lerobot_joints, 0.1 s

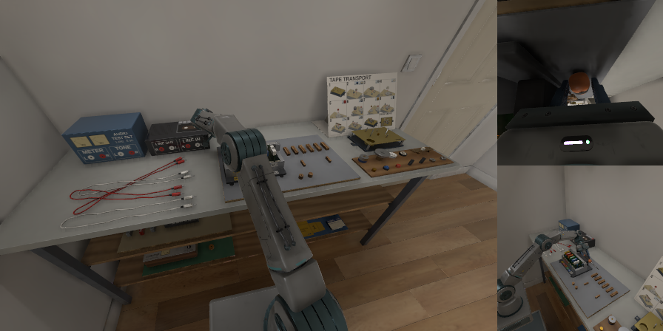R joints -13 51 8 56 -50 92 -66, 698 32 29, 2 -72 -69, 100 3 0, 43. Torso joints 333. Base. Camera 7 134 504, 75 -14 -65, -19 -98 0
{"j1.pos": -13.0, "j2.pos": 50.5, "j3.pos": 8.4, "j4.pos": 56.2, "j5.pos": -49.8, "j6.pos": 91.8, "j7.pos": -65.5, "grip.pos": 39, "t1.pos": 332.8, "forward.pos": 0.0, "left.pos": 0.0, "turn_left.pos": 0.0}

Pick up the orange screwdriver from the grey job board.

{"j1.pos": -13.0, "j2.pos": 50.6, "j3.pos": 8.4, "j4.pos": 56.2, "j5.pos": -49.8, "j6.pos": 91.7, "j7.pos": -65.5, "grip.pos": 3, "t1.pos": 332.8, "forward.pos": 0.0, "left.pos": 0.0, "turn_left.pos": 0.0}
